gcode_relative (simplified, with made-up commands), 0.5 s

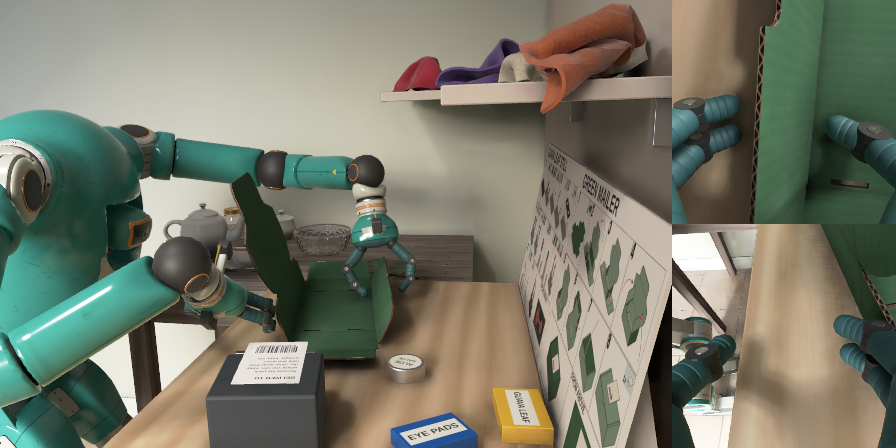R 387 -184 853, 9 79 -61, 99 -13 -3, 73, tips 0 -44 144, 12 43 145, -12 50 145. L 626 16 827, 11 -36 -93, -99 -4 -10, 58, tips 0 38 136, 12 -37 139, -12 -37 138. Base. Camera 595 -1070 1192, -5 98 -21, 100 4 -4

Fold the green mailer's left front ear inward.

T1 G91 G1 X53.3 Y-72.3 Z19.7 A0.0 B0.0 C0.0 S70.5
T1 M100 (middle) 0.0 -4.0 0.1
T2 G91 G1 X0.0 Y0.0 Z0.0 A0.0 B0.0 C0.0 S63.4
